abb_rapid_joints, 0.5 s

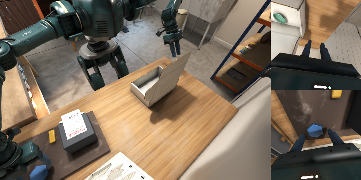R joints 101 68 -116 53 104 -71 -12, 494 -619 56, 16 -2 -99, 10 100 -1, 79. L joints 128 53 -125 128 -108 62 -103, 467 203 158, 55 -2 -83, 4 100 0, 30. Torso joints 376. Base. Camera 761 -424 610, -43 45 -78, 67 74 5
T_ROB_R: MoveAbsJ [101.0,68.0,-115.6,53.2,104.0,-71.0,-11.7], vmax, fine, tool0;
T_ROB_R: g_MoveTo 79.0;
T_ROB_L: MoveAbsJ [128.2,52.5,-125.0,127.7,-108.0,62.5,-103.0], vmax, fine, tool0;
T_ROB_L: g_MoveTo 30.3;
Set_torso [375.7];
Set_base [0.0,0.0,0.0];

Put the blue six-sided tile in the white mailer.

T_ROB_R: MoveAbsJ [95.7,66.2,-114.8,50.4,106.2,-67.2,-13.0], vmax, fine, tool0;
Set_base [0.0,0.1,0.0];
